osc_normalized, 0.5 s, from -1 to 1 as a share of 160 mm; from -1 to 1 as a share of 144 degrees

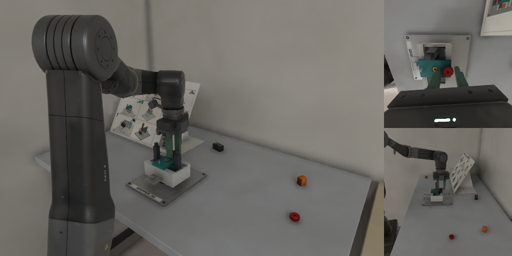R 517 52 896, 0 0 -100, 99 -14 0, 33. Base. Camera -154 -327 1284, 84 39 -37, 42 -91 0

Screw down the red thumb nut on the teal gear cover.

[-0.001, 0.002, -0.004, 0.000, -0.002, 0.416, 0.41, 0.000, 0.000, 0.000]
